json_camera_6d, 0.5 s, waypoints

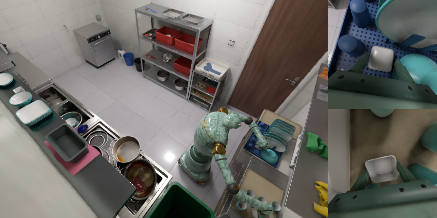R 821 924 1409, 5 66 75, 17 -75 64, 75. L 1102 419 1820, 34 26 91, 75 50 -42, 72. Base. Camera 2499, 1 -65 -76
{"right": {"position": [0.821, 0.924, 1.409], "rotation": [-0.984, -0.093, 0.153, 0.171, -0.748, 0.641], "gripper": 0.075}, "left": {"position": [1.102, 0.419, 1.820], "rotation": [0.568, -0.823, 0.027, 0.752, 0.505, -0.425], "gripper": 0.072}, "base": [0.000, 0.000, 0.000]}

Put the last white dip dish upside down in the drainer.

{"right": {"position": [0.822, 0.913, 1.396], "rotation": [-0.984, -0.091, 0.154, 0.170, -0.748, 0.641], "gripper": 0.065}, "left": {"position": [1.102, 0.408, 1.806], "rotation": [0.566, -0.824, 0.028, 0.752, 0.502, -0.428], "gripper": 0.072}, "base": [0.000, 0.000, 0.001]}
